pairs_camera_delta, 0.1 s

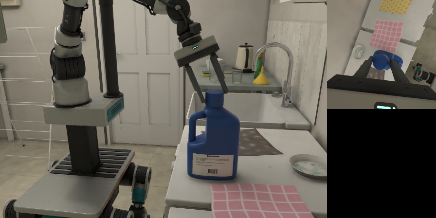R 155 -45 853, 39 92 4, -92 39 4, 64. Camera 504, -2 -95 -31

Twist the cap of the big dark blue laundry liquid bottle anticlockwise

position x=+0 y=+13 z=+3 rotation rx=-0.2 ry=-19.6 rz=-4.3 grip=-22
